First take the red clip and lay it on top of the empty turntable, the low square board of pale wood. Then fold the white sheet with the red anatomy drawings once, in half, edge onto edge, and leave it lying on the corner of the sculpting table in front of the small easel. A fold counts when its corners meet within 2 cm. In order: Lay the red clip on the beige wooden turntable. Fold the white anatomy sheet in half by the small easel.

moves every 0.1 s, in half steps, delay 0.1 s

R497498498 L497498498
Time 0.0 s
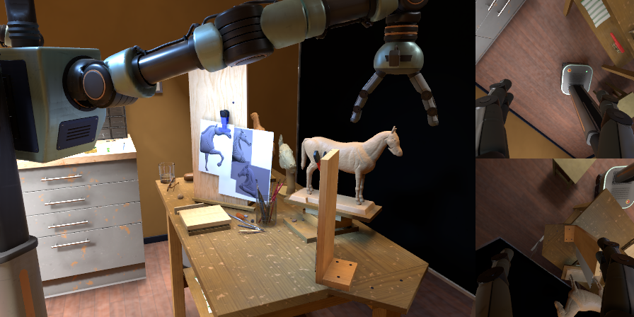C515 R579528440500600500410500543126t500425646i512574647m488574647e502488433 L328538574500600500590500457126t500575645i512426647m488426647e261464534

R497492498 L497494498
R497482498e500484500 L497484498e500486500
R497466498e499470497 L497470498e498472503
R497454498e500458500 L497456498e500458500
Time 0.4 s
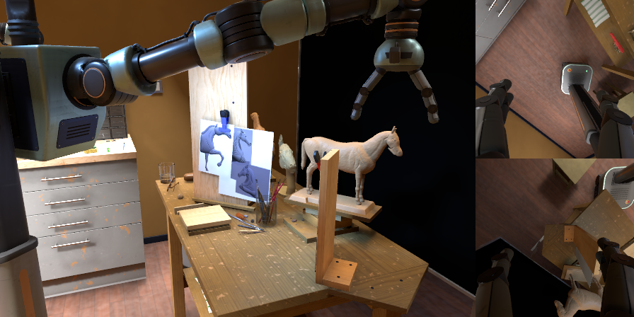C515 R579524440500600500410500543126t500425646i512574647m488574647e502484433 L328535574500600500590500457126t500575645i512426647m488426647e261461534

R497446498e499450509 L497448498e507446492
R498446499e499450509 L497448501e507446492
R498452499e501456503 L498454499e503454499
R498454499e500456500 L498456499e500456500
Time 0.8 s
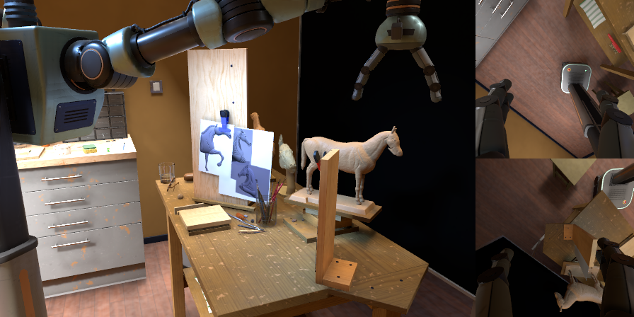C515 R579514440500600500410500543126t500425646i512574647m488574647e502474434 L328524574500600500590500457126t500575645i512426647m488426647e262450532

R497456498e501458498 L497458498e499460502
R497454498e499458497 L497456498e499458502
R496454500e499456497 L497456498e499456502
R497452498e500454500 L497454498e500454500
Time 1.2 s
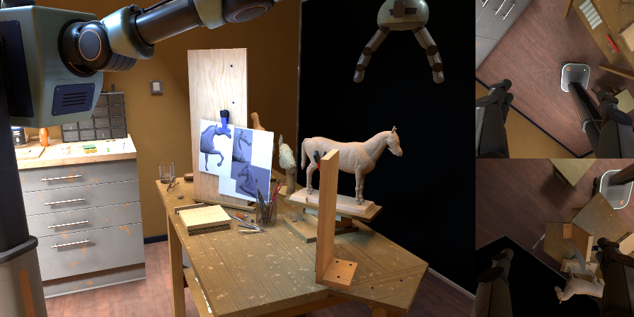C515 R579504440500600500410500543126t500425646i512574647m488574647e502464434 L328515574500600500590500457126t500575645i512426647m488426647e261440533

R497456498e501458498 L497458498e498460503
R497464498e501466491 L498466499e494470510
R497484498 L497484498e495488509
hold
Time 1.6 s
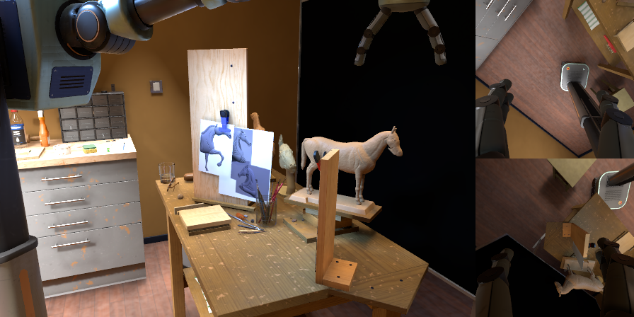C515 R579498440500600500410500543126t500425646i512574647m488574647e502458432 L328508574500600500590500457126t500575645i512426647m488426647e261434534

L497500498
hold
hold
R499488522502498497500t500501500i500499500m500499500
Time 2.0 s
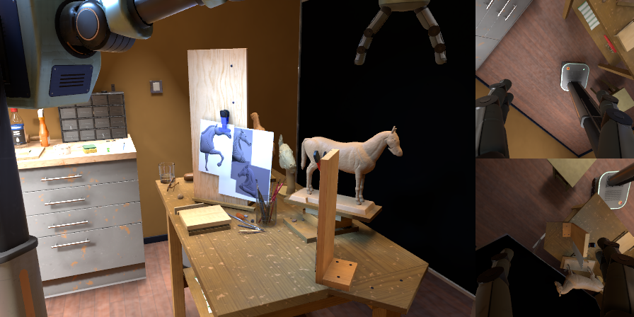C515 R579498440500600500410500543126t500425646i512574647m488574647e502458433 L328509574500600500590500457126t500575645i512426647m488426647e261434534

R500480548507496492500t500502500
R498474575508496491500t500505502i500497501m500497501 L496498500
R497472593510496490500t500503500i500497500m500497500
R493472604512496491500t500505501i500496501m500496501
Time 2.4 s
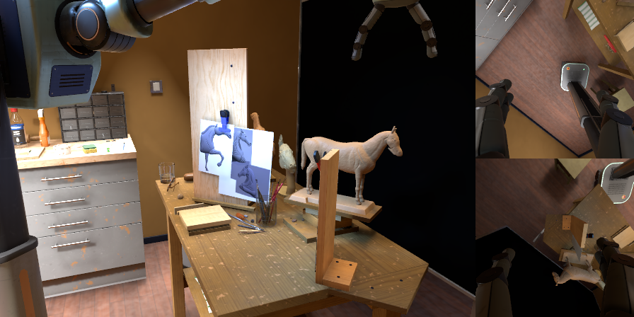C515 R580494455506600505409503540125t500429647i512571647m488571647e501454434 L328508573500600500590500457126t500575645i512426647m488426647e261434534

R488476604514496492500t500500499i500499499m500499499
R485480607513496494500t500503501i500498501m500498501
R481484605515496495500t500510502i500492502m500492502
R478486605515496495500t500501500i500499500m500499500
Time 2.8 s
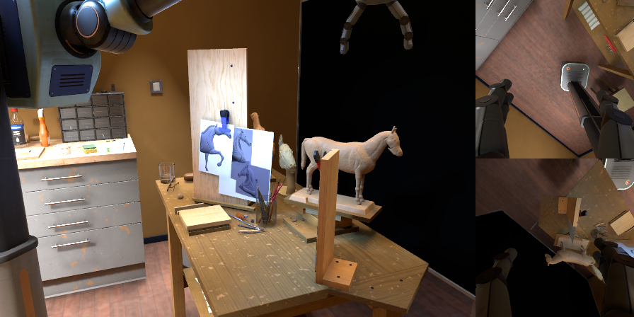C515 R578490478510599514408504538116t500434647i512567648m488567648e500448439 L328508574500600500590500457126t500575645i512426647m488426647e261434534

R477490604515498495500t500506501i500494501m500494501
R476494606516500496500t500497498i500502498m500502498
R476496606516500496500t500501500i500500499m500500499
R477498607517500494500t500511501i500492501m500492501
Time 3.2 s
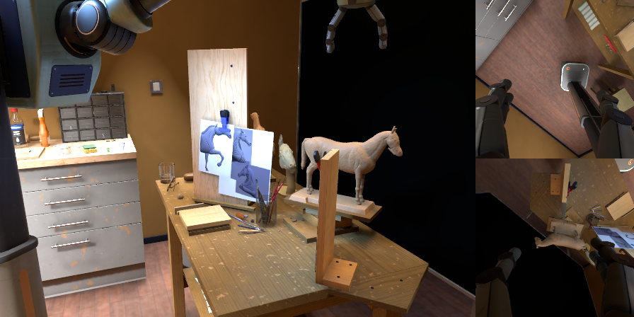C515 R573489501513596524408504538112t500435647i512565647m488565647e498442445 L328508574500600500590500457126t500575645i512426647m488426647e261434534

R480502606518502492500t500502498i500497499m500497499
R481504605518502492500t500500499i500499500m500499500
R483506606519502490500t500506500i500495500m500495500
R483508606522502490500t500499500i500500499m500500499
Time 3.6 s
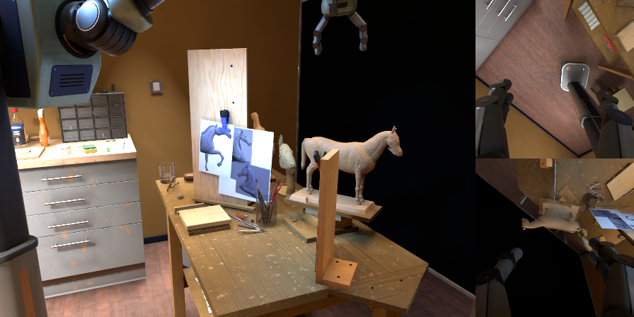C515 R570491524519592535408504540102t500441647i512560648m488560648e497437454 L328508574500600500590500457126t500575645i512426647m488426647e261434534

R484510604523502488500t500507500i500494500m500494500
R486510605524502486500t500498499i500501499m500501499
R485512602526504487500t500506500i500496501m500496501
R483514606529504486500t500498499i500500499m500500499
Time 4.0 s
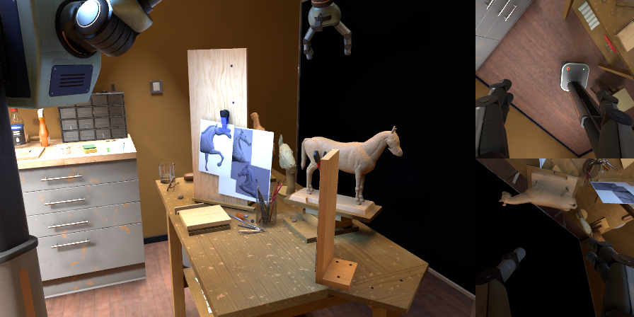C515 R567493547528583549410505542096t500444647i512557647m488557647e495435463 L328508574500600500590500457126t500575645i512426647m488426647e261434534

R482516603532502484500t500502500i500497500m500497500
R481518597533502482500t500498499i500500499m500500499
R480522590534504481500t500504500i500498500m500498500
R480522574534506481500t500500499
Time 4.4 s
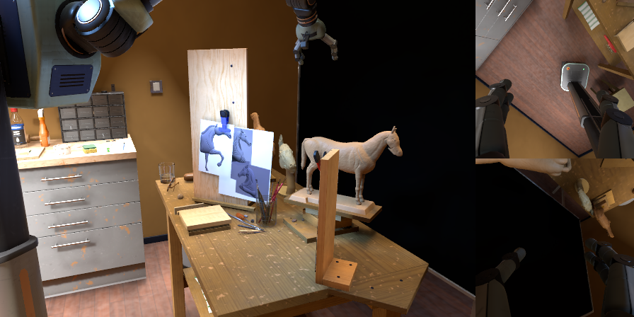C515 R564498569538566564411506546092t500445646i512555647m488555647e493435473 L328508574500600500590500457126t500575645i512426647m488426647e261434534

R481522556536508482500t500504500i500496500m500496500
R483522534533510482500t500500499i500498500m500498500
R485524514532512481500t500504500i500496500m500496500
R487524490531514479500t500501500i500498500m500498500
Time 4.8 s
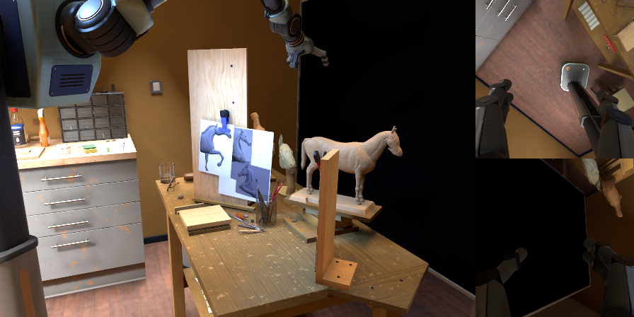C515 R561503579550544574416506554087t500448645i512552647m488552647e494437478 L328508574500600500590500457126t500575645i512426647m488426647e261434534

R488524472529516478500t500504500i500496500m500496500
R492524449526520478500t500501500i500498500m500498500
R494524430524522479500t500504500i500496500m500496500
R495522409521524480500t500512500i500490500m500490500
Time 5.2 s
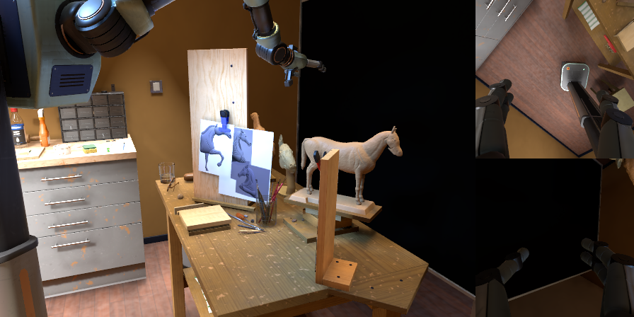C515 R560508570566521572425507566081t500451646i512548647m488548647e498442473 L328508574500600500590500457126t500575645i512426647m488426647e261434534

R493522397518526480500t500499500i500499500m500499500
R490520390517526482500t500504500i500495500m500495500
R487518391516524484500t500497500i500501500m500501500
R485514399514522487500i500498500m500498500
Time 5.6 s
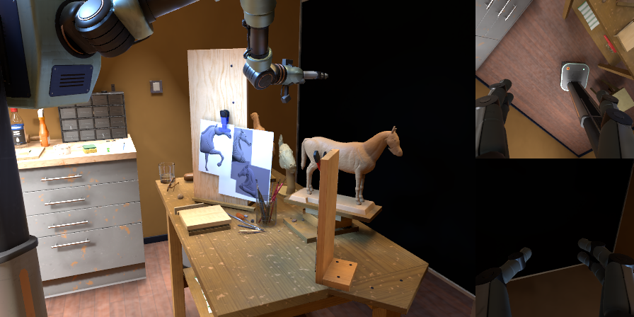C515 R558513547579504561439507579071t500455646i512543647m488543647e505455455 L328508574500600500590500457126t500575645i512426647m488426647e261434534

R482512407515520490500t500500499
R481512420514518492500t500503500i500498500m500498500
R486508441512516495500t500507500i500496500m500496500
R488504454510512494500t500501501i500500499m500500499
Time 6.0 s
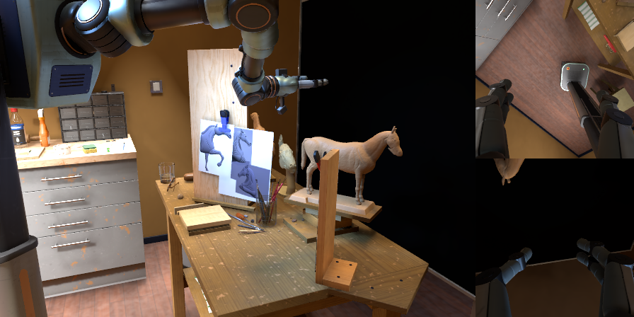C515 R555516531587495549451502587067t500457645i512541647m488541647e506473437 L328508573500600500590500457126t500575645i512426647m488426647e261434534

R488504461509510496500t500499500i500501500m500501500e486590441
R491504472508508498500i500502500m500502500e483578453
R494500487e492534482
Re498510496
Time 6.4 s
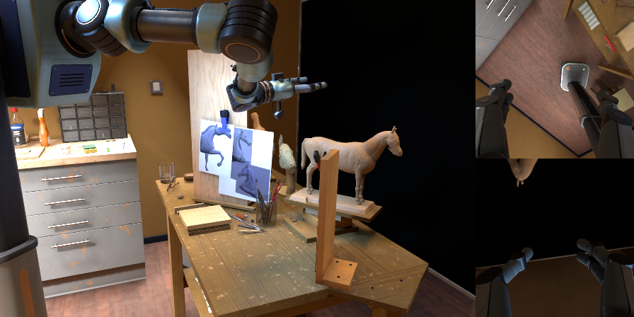C515 R553517526589491544455498589068t500457646i512542647m488542647e503487428 L328508573500600500590500457126t500575645i512426647m488426647e261434534

hold
hold
hold
hold
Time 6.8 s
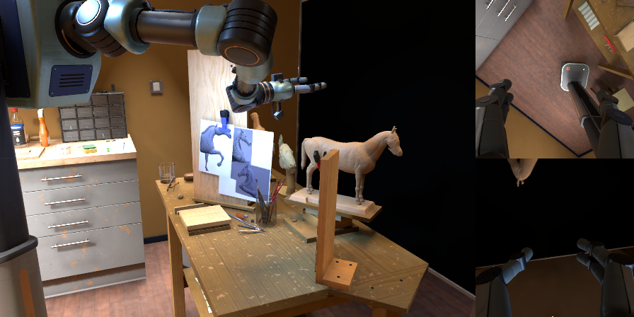C515 R553517526589490544455498589069t500456646i512542647m488542647e503487428 L328508574500600500590500457126t500575645i512426647m488426647e261434534

R497502477504506498500t500506500i500494500m500494500e494520490
R494508458509514496500t500505500i500497500m500497500e482550476
R488514440516522493500t500508499i500494499m500494499e463594460
R484518431518526492500t500503500i500497500m500497500e450618459
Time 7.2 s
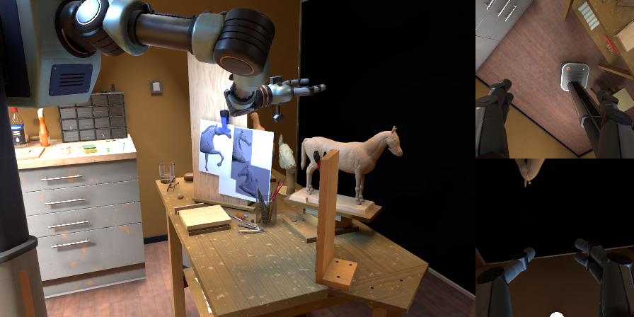C515 R552519518592486535463494593059t500462645i512538647m488538647e500497424 L328508574500600500590500457126t500575645i512426647m488426647e261434534

R478522434520528493500t500505500i500495500m500495500
R474526441519528495500t500504500i500495500m500495500
R475534451516530496500t500504500i500495500m500495500
R478542455513532494500t500506499i500495499m500495499
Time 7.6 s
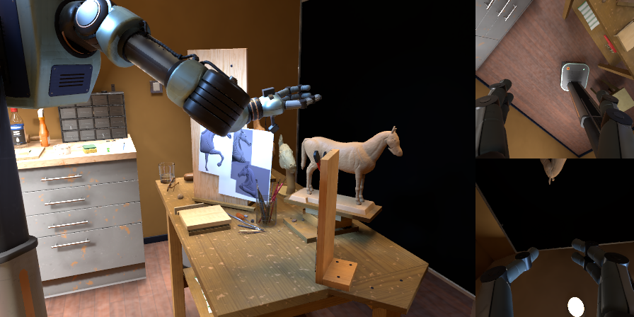C515 R548524505597479513483482597049t500467645i512533646m488533646e484525420 L328508573500600500590500457126t500575645i512426647m488426647e261434534

R478554462511534497500t500516496i500488498m500488498
R476562470510534499500t500502500i500499500m500499500
R470574480509536501500t500495501i500502501m500502501
R468582488508536502500t500492502
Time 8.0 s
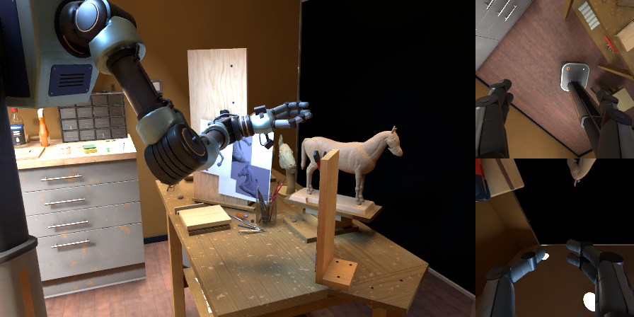C515 R543538499596477487508476597038t500473644i512528646m488528646e463548431 L328508574500600500590500457126t500575645i512426647m488426647e261434534

R466588494508536502500
R469590498511534502500
R470586496511532497500
R472580493512530491500
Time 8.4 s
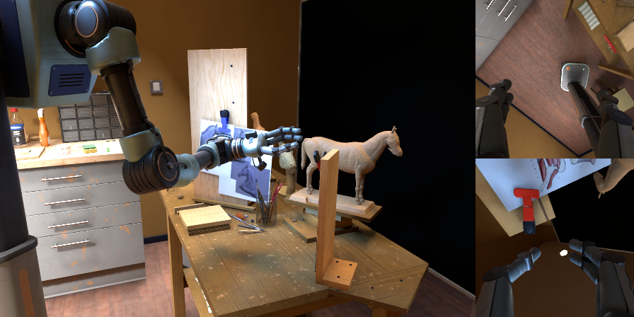C515 R536556498590479461531469590044t500469645i512530647m488530647e449558449 L328509574500600500590500457126t500575645i512426647m488426647e261434534

R475562490511526488500
R482542487510520490500
R490520490506510494500
R497508494
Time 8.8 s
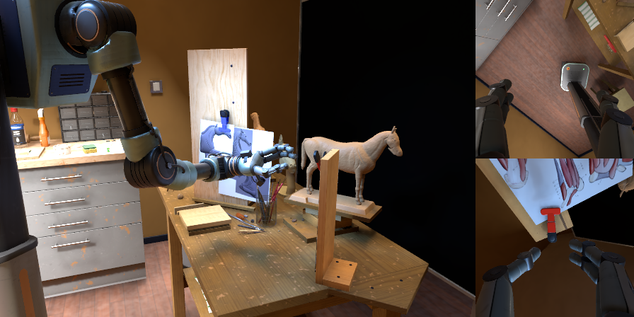C515 R532566496582476448541461582044t500469645i512530647m488530647e447559459 L328508574500600500590500457126t500575645i512426647m488426647e261434534

hold
hold
hold
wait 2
R502498497
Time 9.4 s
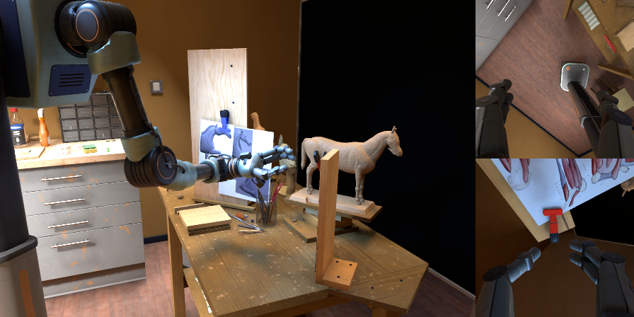C515 R532567496582476447541461582044t500469645i512530647m488530647e447559460 L328508574500600500590500457126t500575645i512426647m488426647e261434534

R501498494500502500500
R500498496
hold
hold
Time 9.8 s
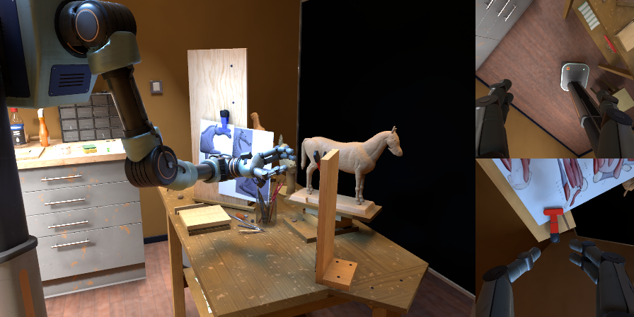C515 R532566496581476447542461582044t500469645i512530647m488530647e447559460 L328508574500600500590500457126t500575645i512426647m488426647e261434534

R510496490i500499500m500499500
R524492479i500499500m500499500
R539490469t500504499i500497499m500497499
R546488464t500503500i500497500m500497500
R546488464t500504500i500497500m500497500
